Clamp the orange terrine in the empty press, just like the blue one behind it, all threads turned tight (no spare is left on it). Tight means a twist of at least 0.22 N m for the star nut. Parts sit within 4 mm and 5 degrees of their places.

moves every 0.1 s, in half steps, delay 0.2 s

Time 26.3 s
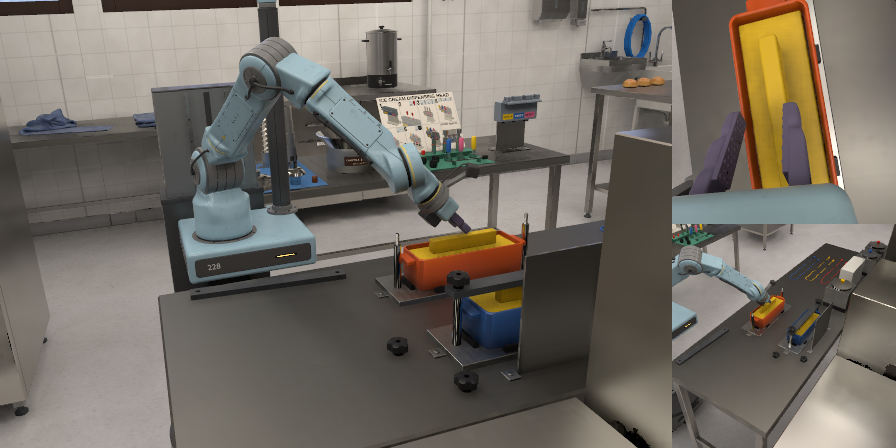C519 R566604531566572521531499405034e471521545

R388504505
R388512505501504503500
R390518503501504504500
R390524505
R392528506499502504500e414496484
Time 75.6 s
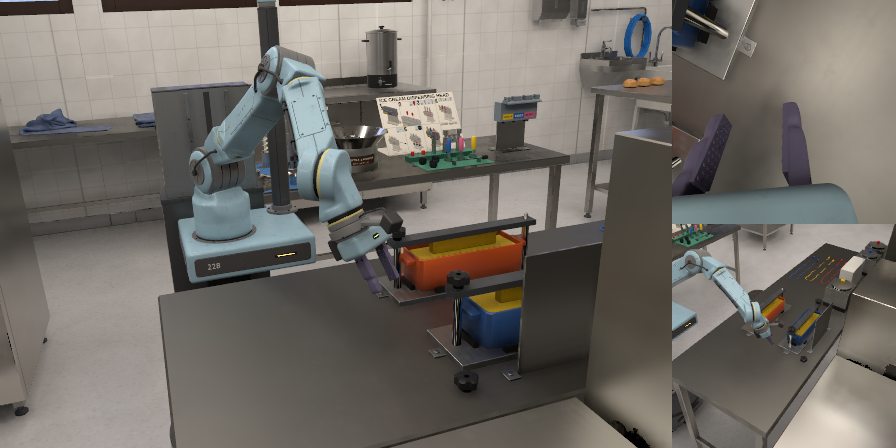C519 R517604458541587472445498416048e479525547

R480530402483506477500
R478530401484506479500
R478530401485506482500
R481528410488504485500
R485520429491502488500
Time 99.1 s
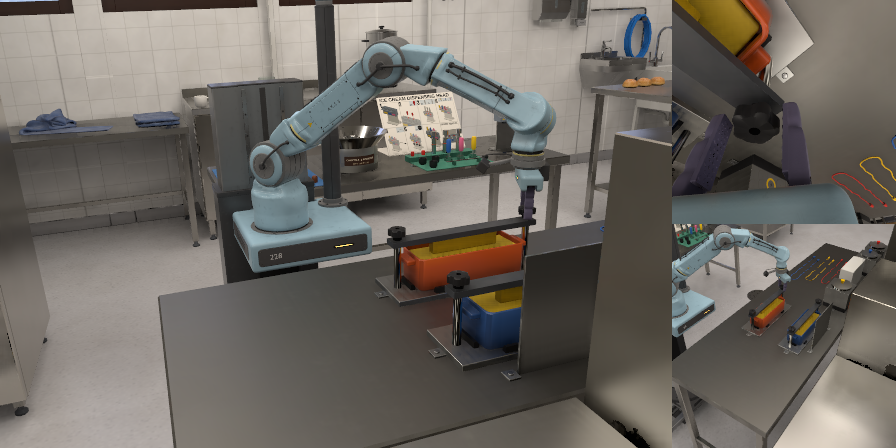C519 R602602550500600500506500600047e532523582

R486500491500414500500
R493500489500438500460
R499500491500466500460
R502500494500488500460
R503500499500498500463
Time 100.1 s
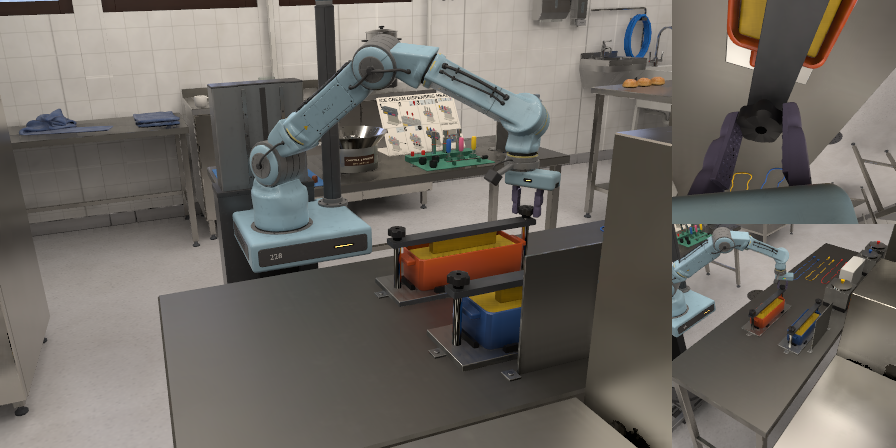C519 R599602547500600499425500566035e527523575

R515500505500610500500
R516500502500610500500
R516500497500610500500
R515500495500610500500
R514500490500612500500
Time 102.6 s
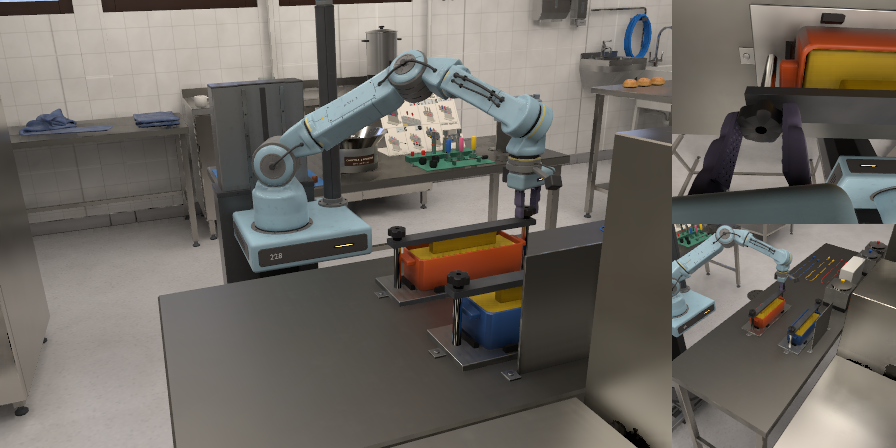C519 R598602542500600499413500451035e550534606

R499500502500500500500
R500500500500492500500
R501500490500452500500
R502500482500408500500
R509500480500388500500
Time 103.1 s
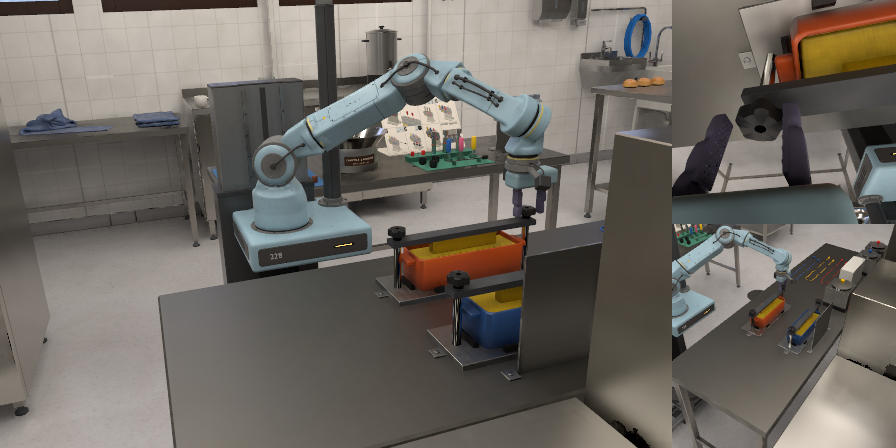C519 R598602543500600499407500463047e551536609

R516500485500384500500
R520500490500384500500
R521500495500384500500
R521500501500386500500
R521500506500386500500
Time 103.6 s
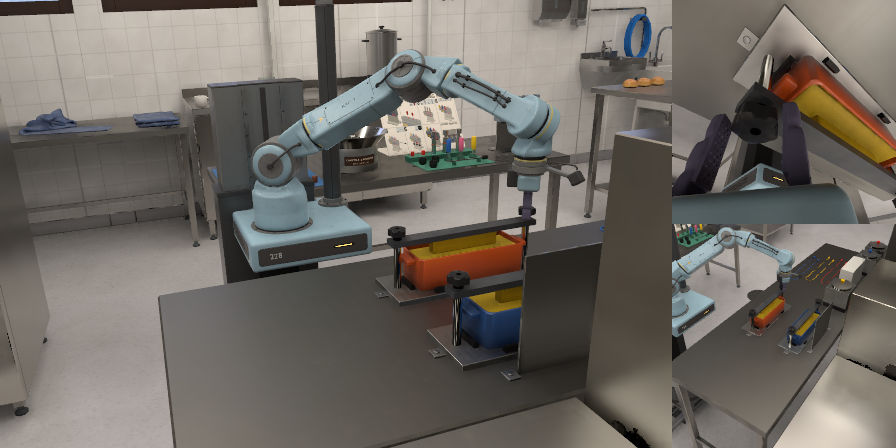C519 R601602539500600499479499402047e547533598

R519500511500386500500
R518500515500384500500
R513500517500384500500
R510498520500384500500
R505500521502386501500
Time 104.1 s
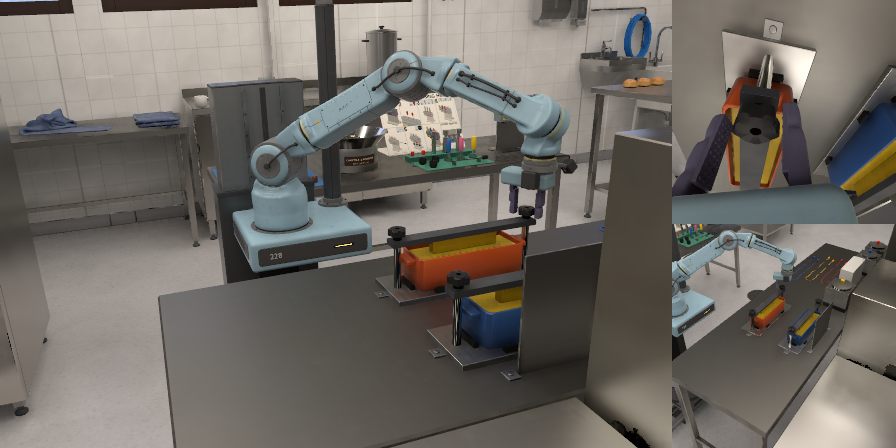C519 R606603541500600499575499434047e544532591

R501500522500386500500
R495500521500386500500
R490498522500384500500
R488502517500384500500
R485500514500384500500
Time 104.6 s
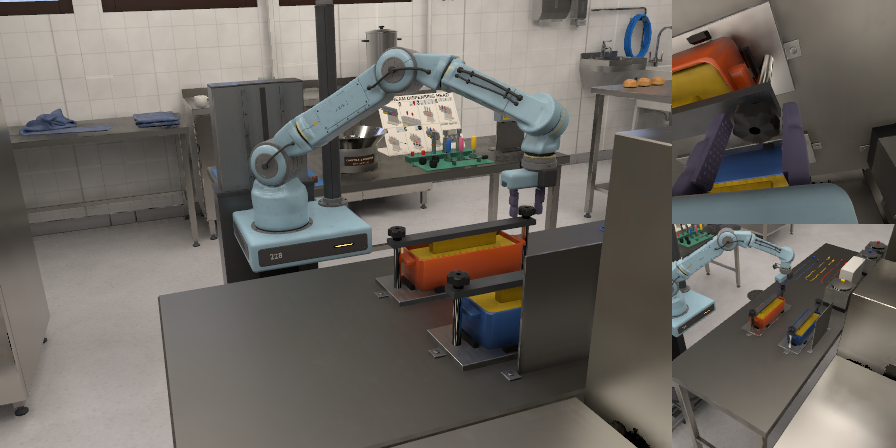C519 R607602547500600500594500535047e540528588

R481500512500386500500
R478500507500386500500
R478500503500388500500
R478500496500386500500
R479500493500386500500
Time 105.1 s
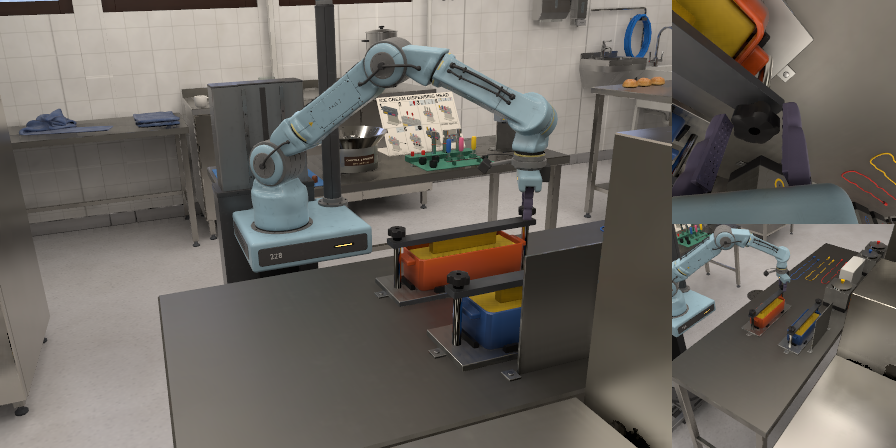C519 R603603550500600500513500599047e533523583

R481500489500390500500
R486500486500392500500e481500476
R489500483500396500500
R493500485500410500500
R496500486500430500460
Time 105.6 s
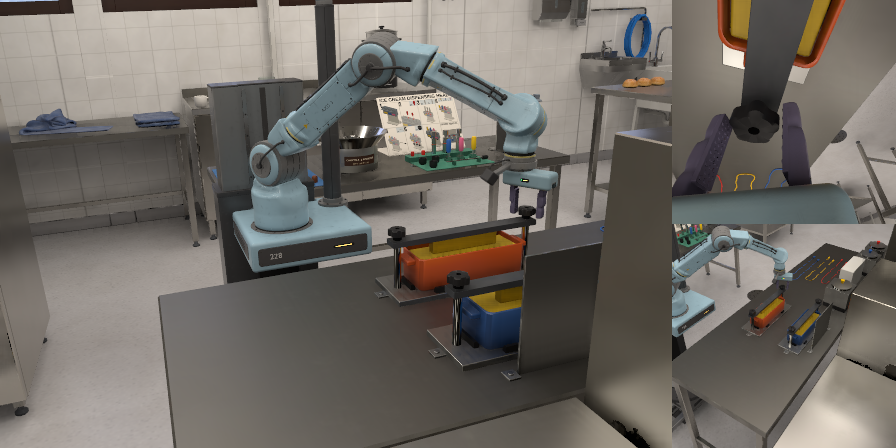C519 R598603548500600499421500561047e527521575

R503500491500458500460
R506500496500484500460
R504500499502498501462
hold
hold
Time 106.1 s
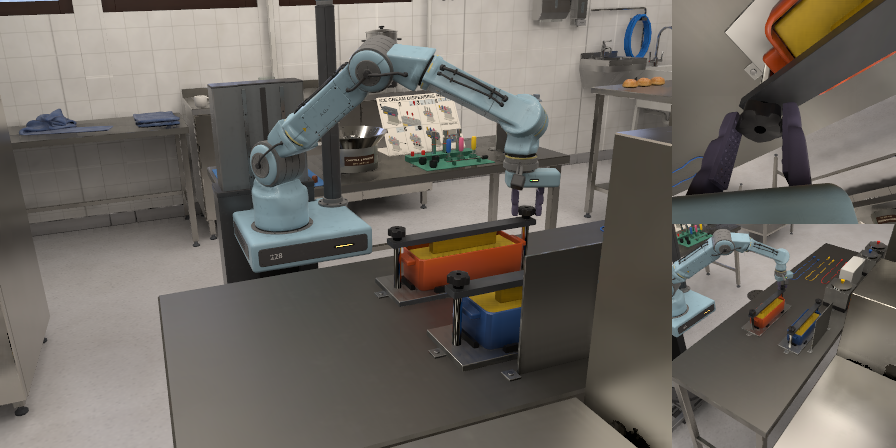C519 R598603545500600499401500511036e525523571

R500500500500500500500
R500500500500502500500
R501500504500532500500
R502500511500574500500
R505500515500600500500
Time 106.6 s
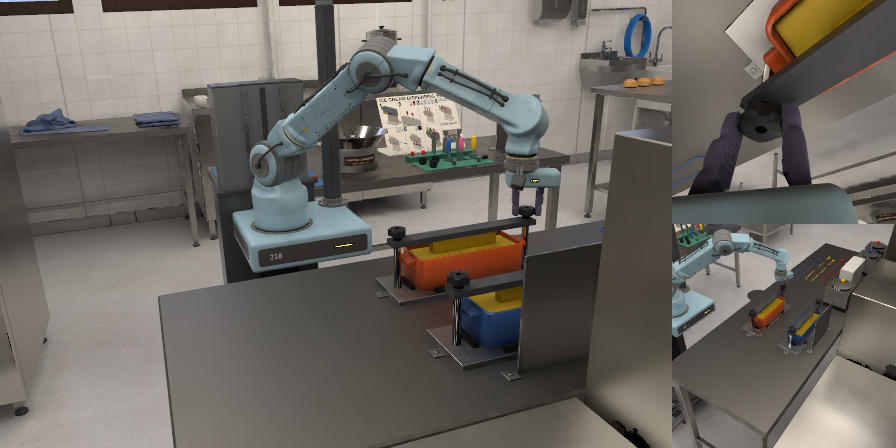C519 R598603545500600500401500514035e525524571

R510500514500608500500
R511500510500610500500
R514500509500612500500
R515500505499610502500
R516500502499614502500
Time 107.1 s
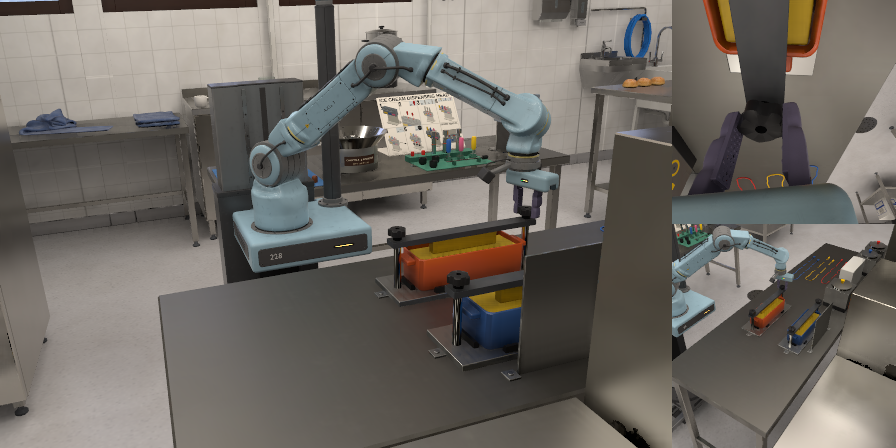C519 R600603548500600500454500589035e529522577

R516500497500614500500
R515500495500614500500
R513500492500616500500
R512500489500614500500
R509500486500616500500
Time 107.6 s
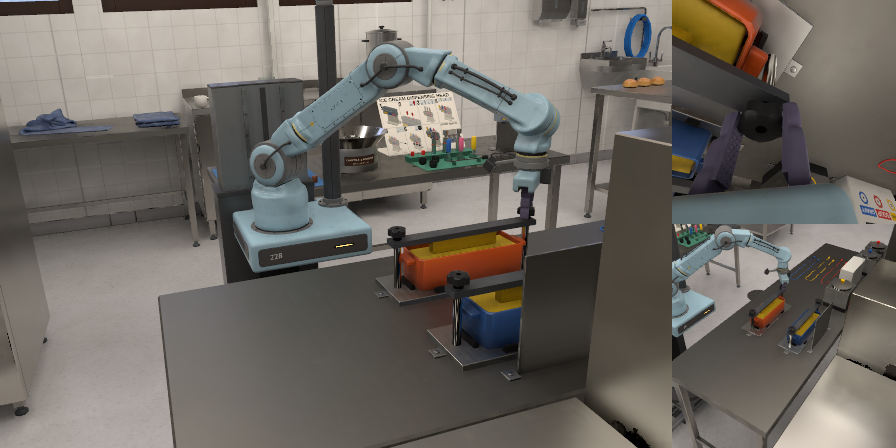C519 R605603548500600500555500583035e536525584

R505500485500614500500
R502500484500616500500
R498500482500616500500
R495500483500616500500
R490500486500614500500
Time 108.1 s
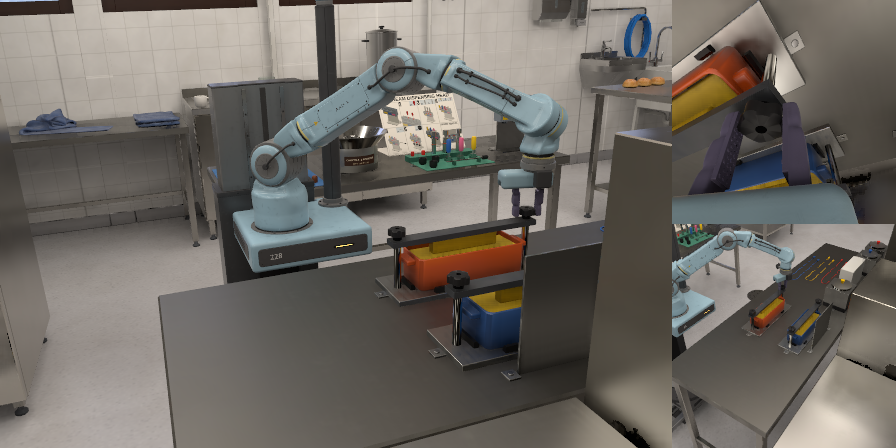C519 R606603544500600499600500490035e541529589

R488500487500616500500
R486500491500616500500
R483500494500616500500e515506529
R482500496500616500500e516508531
R483500500502614501500
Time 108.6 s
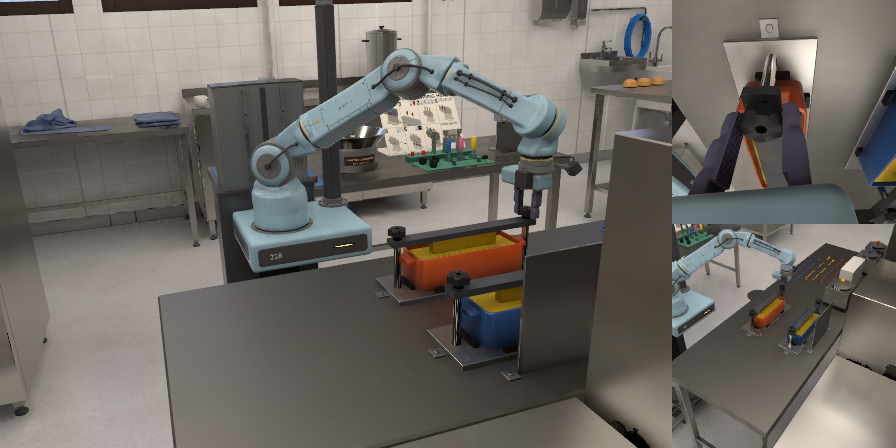C519 R604603541500600499538499407035e545531594

R483500505502616501500
R485500507502614501500
R485500512500614500500
R489500513500606500500
R492500510502582501500
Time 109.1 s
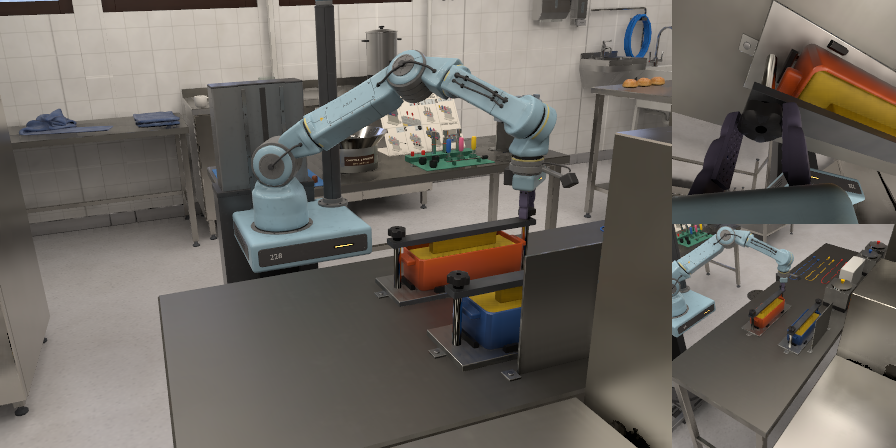C519 R599603541500600499436500423035e549533602

R495500507502556501512e515520524
R499500504500528500500
hold
hold
R501500498500480500500
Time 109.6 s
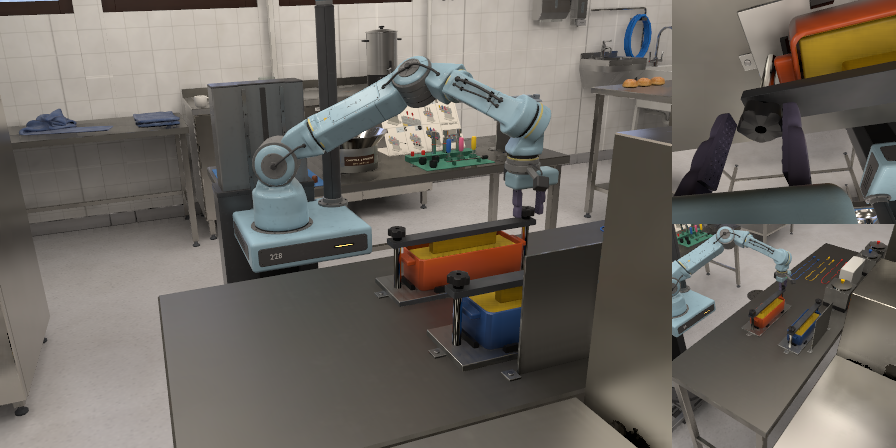C519 R598603543500600499405500468047e552537610

R500500487500438500500
R503500480500400500500
R509502482500388500500
R517500487500384500500
R522500493500384500500
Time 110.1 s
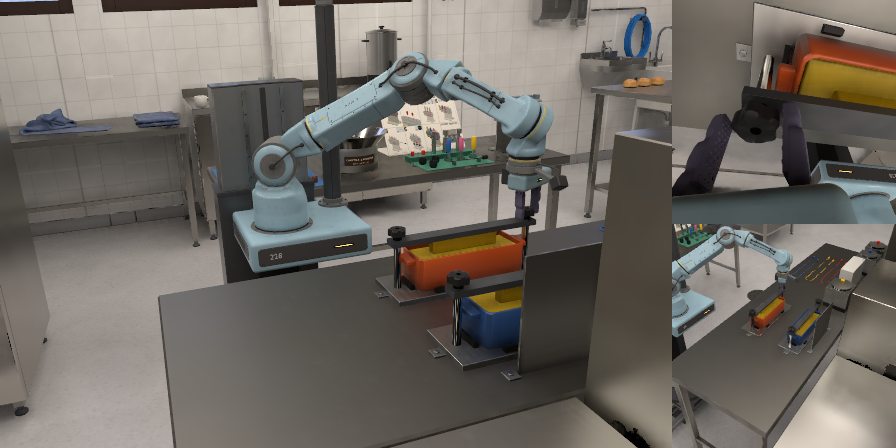C519 R598603540500600499433500425047e550535605

R523500495500386500500
R521498501500384500500
R521500506500386500500
R519500511500384500500
R516500514500386500500
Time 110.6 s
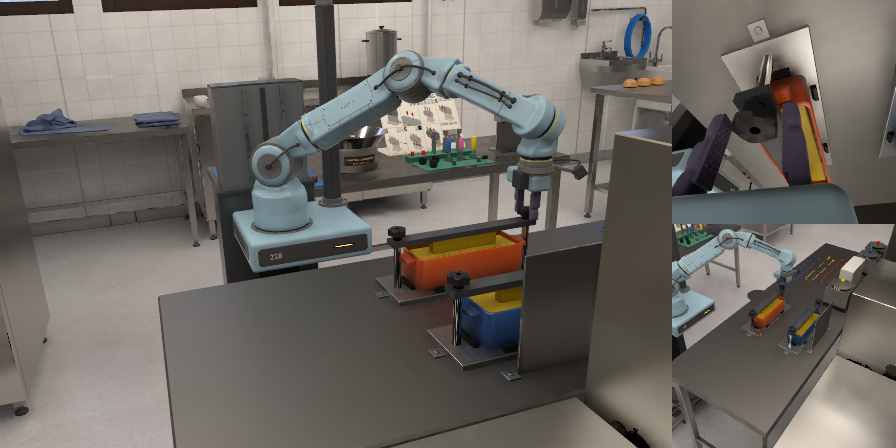C519 R604603539500600499534499406047e546533595

R513500517500386500500
R510500520500384500500
R505500523500386500500
R500500523500384500500
R494500521500386500500
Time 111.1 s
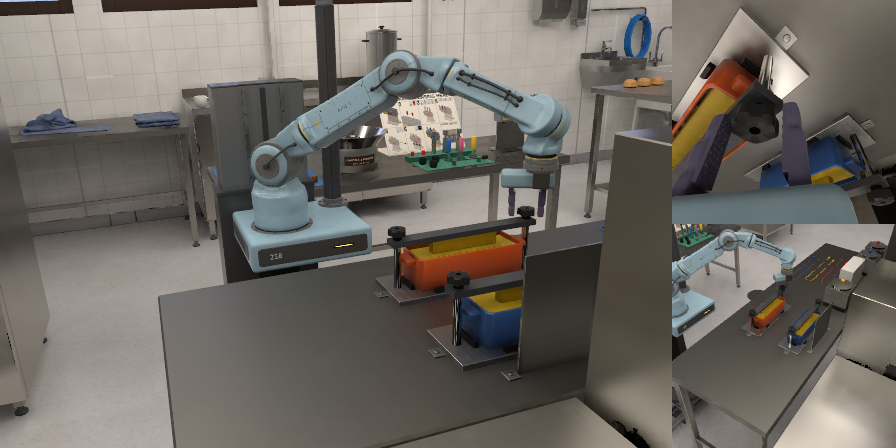C519 R608603544501600500599499486047e543531590

R491500520500386500500
R485500518500384500500
R483500513500386500500
R481500510500386500500
R479500505500386500500e476482485
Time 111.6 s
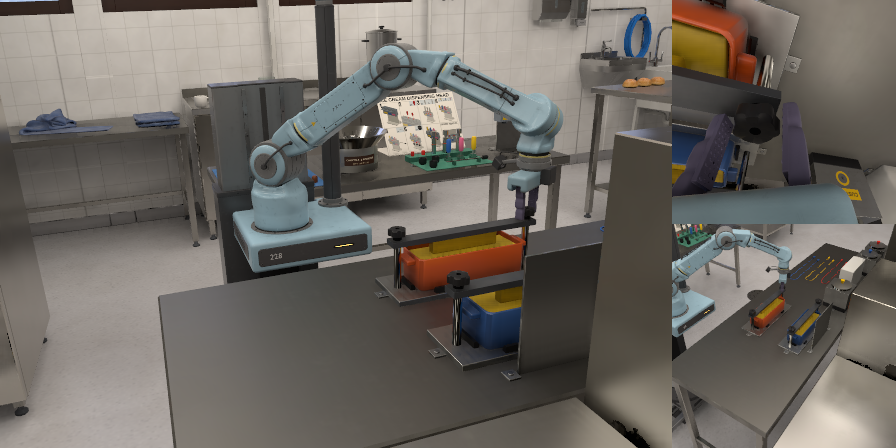C519 R605603549500600500560500580047e538526586

R476500502500386500500
R478500496500384500500
R480498491500388500500
R483500490500392500500
R486500486500392500500
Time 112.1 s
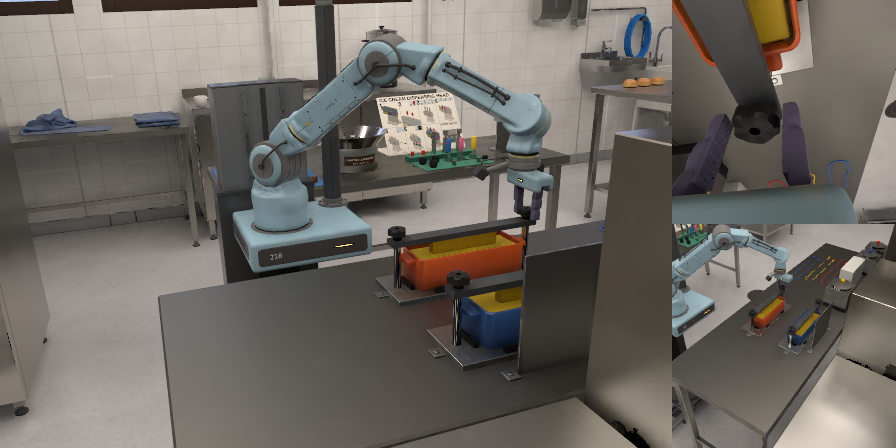C519 R600603550500600500459500591047e531522581

R489500483500400500500
R495500485501416498500
R500500489501438498460
R505500493500464500460
R505500498500490500460
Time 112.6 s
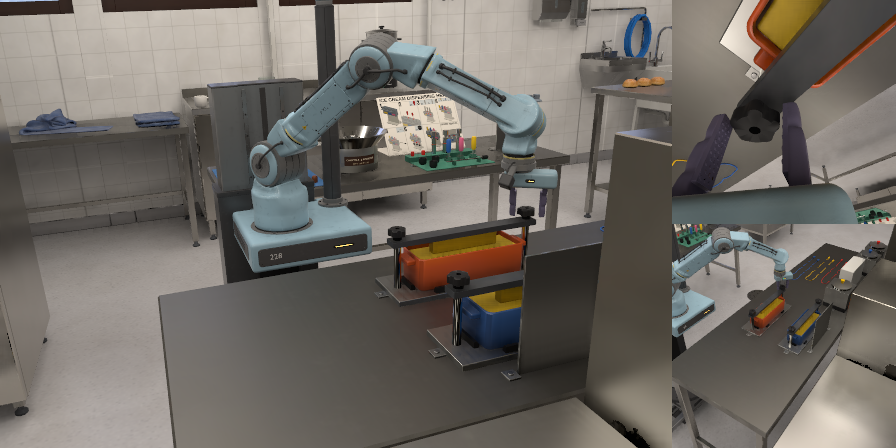C519 R597603546500600500403500525047e525522573

R504500499500500500462
hold
hold
hold
hold
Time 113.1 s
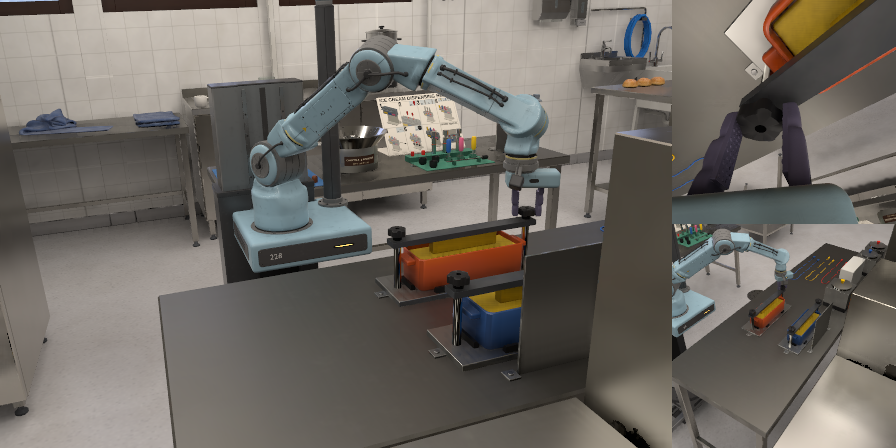C519 R598603545500600499401500515035e526523572

R502500507500544500500
R504502512500588500500
R508502513500606500500
R511502512500608500500
R512502508500608500500
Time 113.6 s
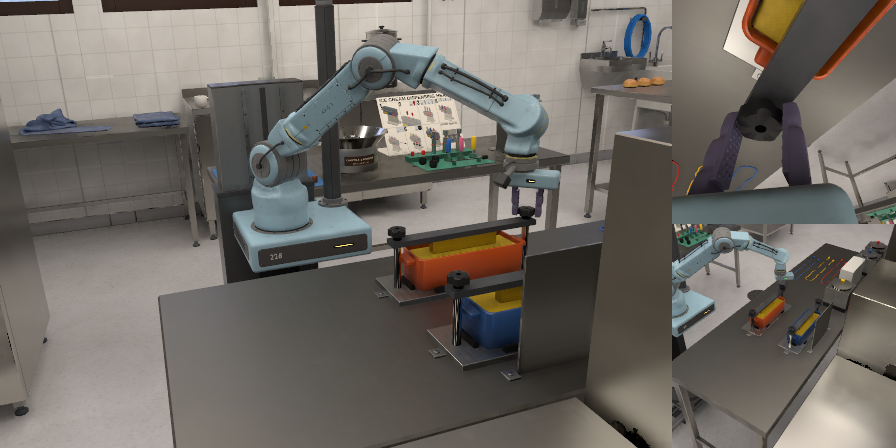C519 R598603547500600499416500554035e527522574

R514502507500610500500
R516502503500610500500
R515502501502610501500
R514502496502610501500
R513502494502610501500
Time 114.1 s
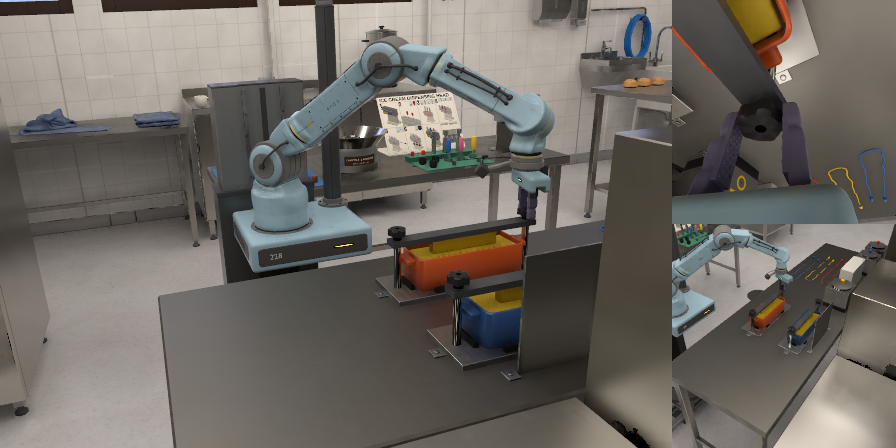C519 R602603549500600499501501600035e532523582

R512502491502612501500
R510500489502610501500
R507500487502610501500
R505500487502608501500
R501500485500608500500
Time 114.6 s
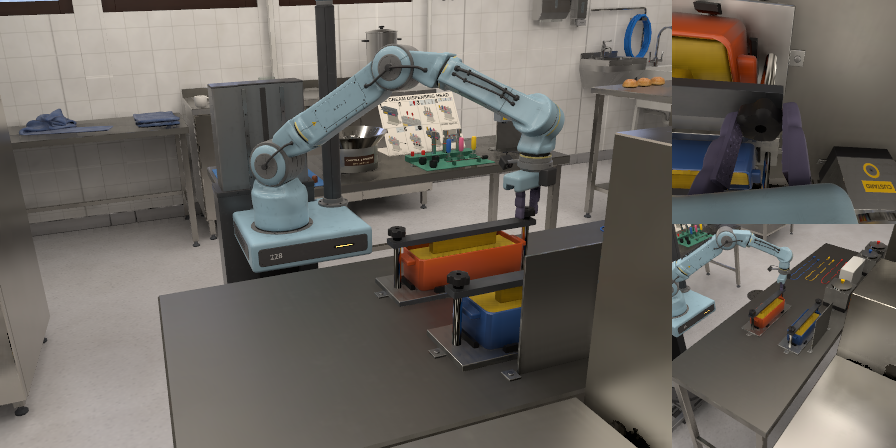C519 R606603547500600499586500551035e539527587

R499500485500612500500
R495502485500612500500
R492502487500610500500e516512521
R489502488500608500500e515510522
R488502492500606500500
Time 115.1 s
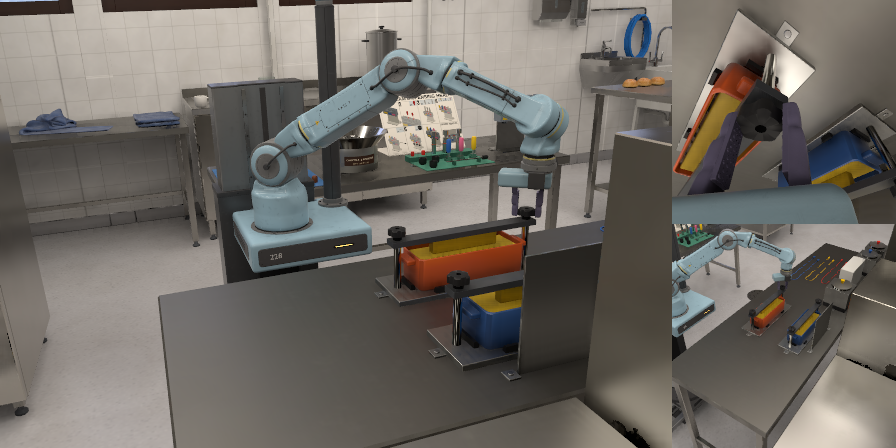C519 R606603542500600499588500453035e543531591

R489500494500588500500
R491500497500572500500
R491500497500560500500
R490500499500558500500
R490500499500556500500
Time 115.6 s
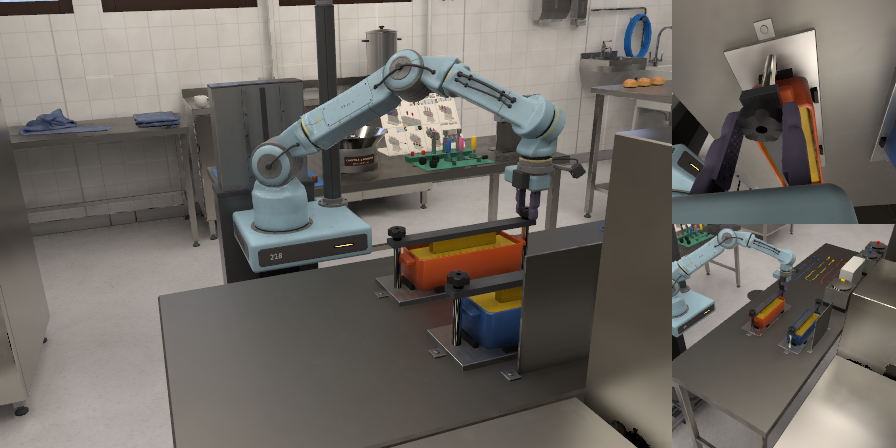C519 R603603541500600499526499403034e546532596

R491500501500554500500
R493500502500540500500
R496500501500526500500
R496500501500518500500
R497500501500516500500
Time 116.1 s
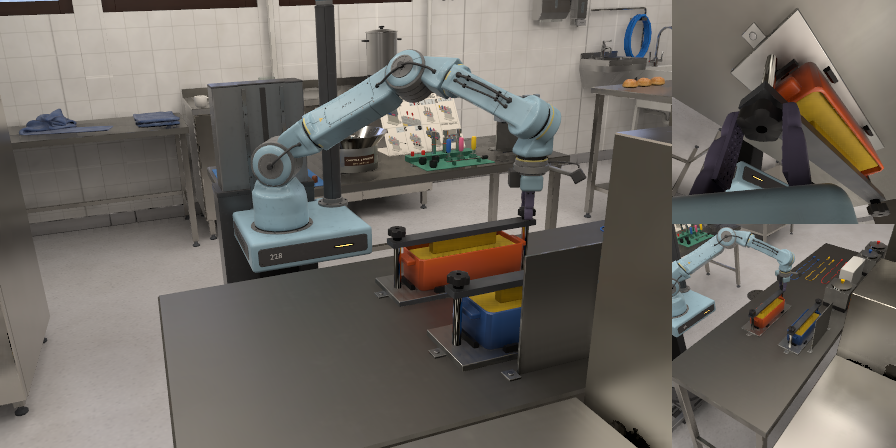C519 R601603540500600499484499401034e547533599

R500500500500496500500
hold
hold
hold
hold
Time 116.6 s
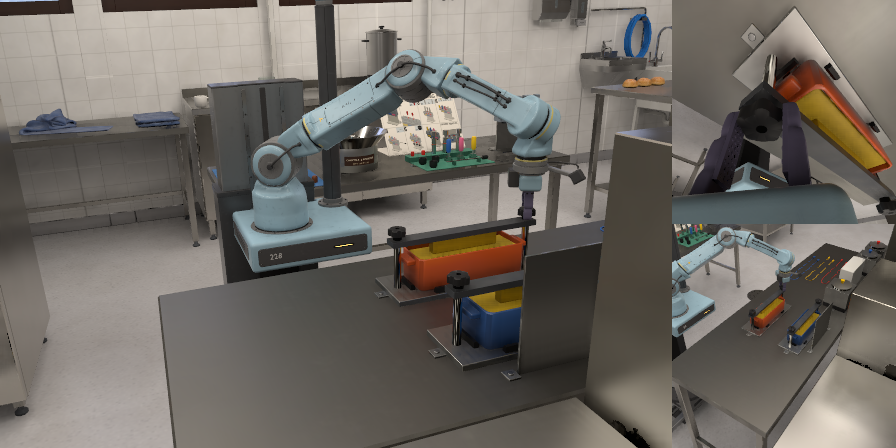C519 R601603540500600499480499402034e548533600

R500500500500496500516
hold
R500500500500496500500
hold
R501490498
R500472494
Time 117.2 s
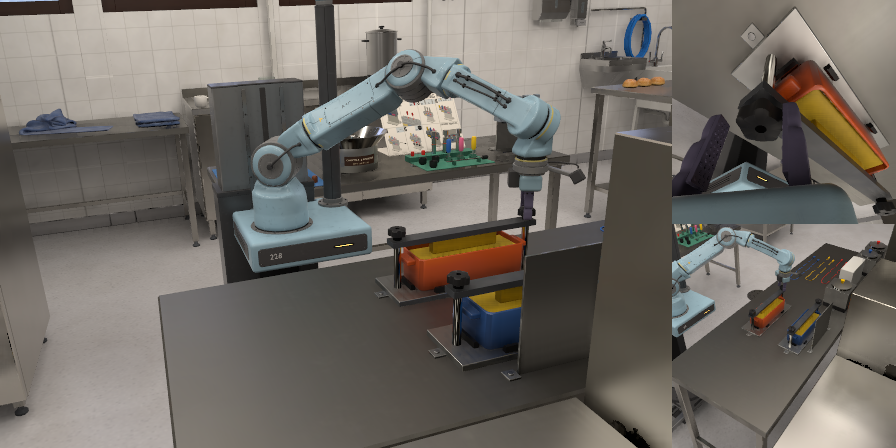C519 R601603540500600499482499402050e547533599

R496454494496500494500
R492446499489500483500
R490444509486500474500
R490450509483500471500
R489454507481500470500
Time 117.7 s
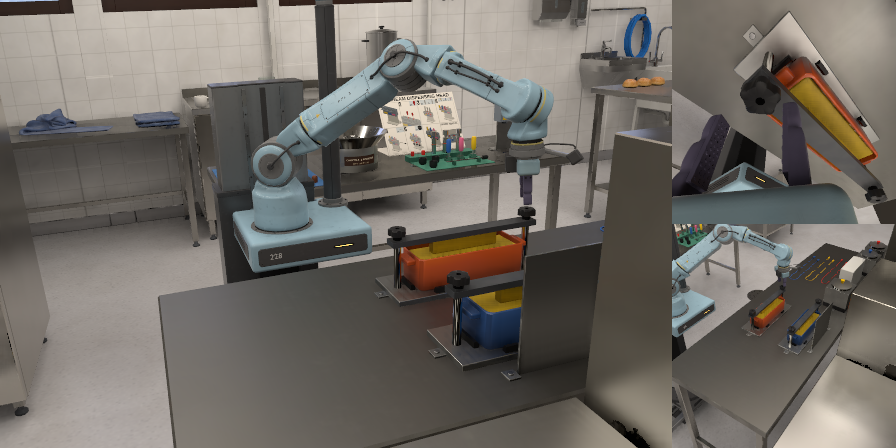C519 R600593540509599494482496402050e544527601

R488458509483500471500
R488458509483500471500
R488460509483500471500
R488456511481500470500
R488454511483500471500
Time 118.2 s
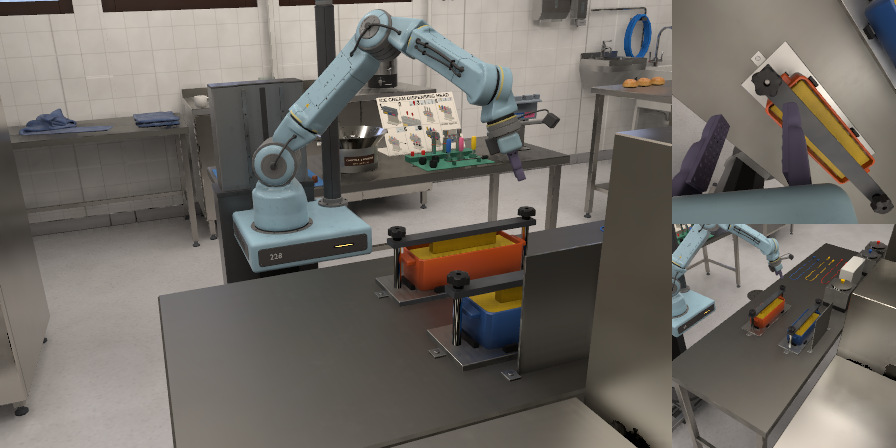C519 R597581542535591479479485403050e531510612

R488456511486500474500
R487462508488500481500
R489474507491500488500
R497488503
hold
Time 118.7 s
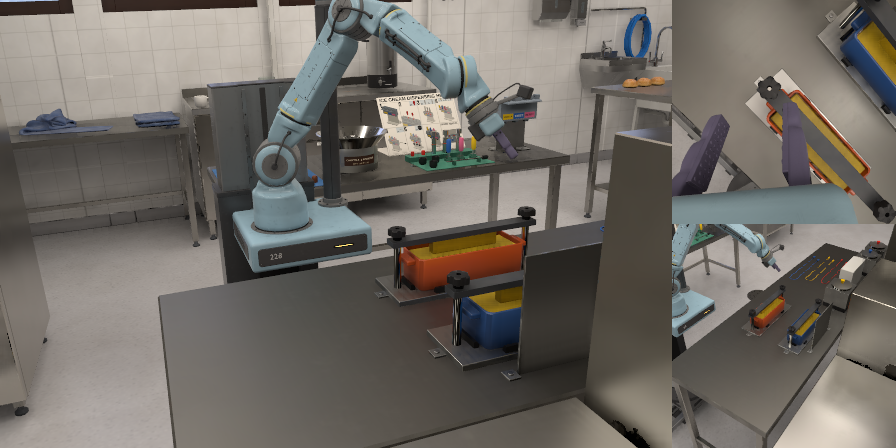C519 R594570545555577467475477406050e516498616

hold
hold
hold
hold
hold
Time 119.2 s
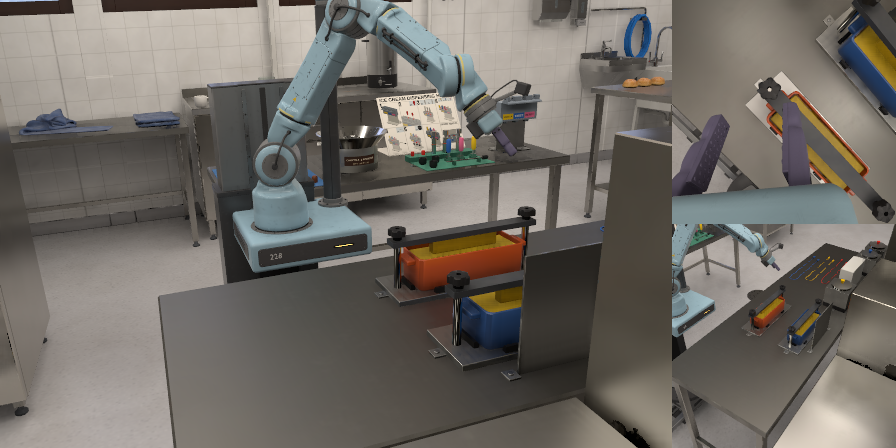C519 R594569545555576466475477406050e514497616

hold
hold
hold
hold
hold
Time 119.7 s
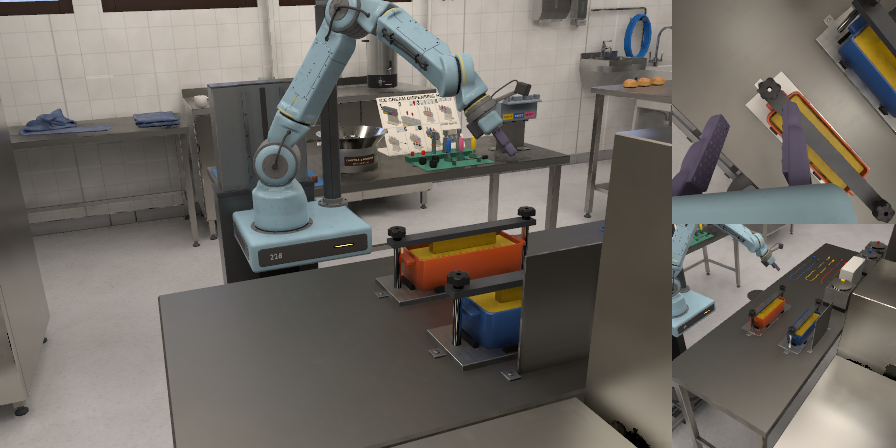C519 R594569545555576466475477406050e514497616

done
